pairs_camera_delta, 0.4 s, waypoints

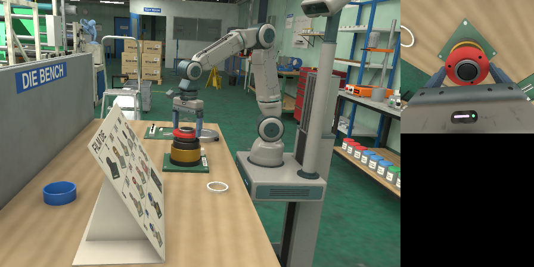R -51 -11 1232, -6 96 29, -77 -23 59, 102. Base. Camera 471, 6 -96 -28

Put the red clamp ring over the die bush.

position x=+0 y=+8 z=+3 grip=-10 | base forward=+0 left=+0 turn_left=+0.0
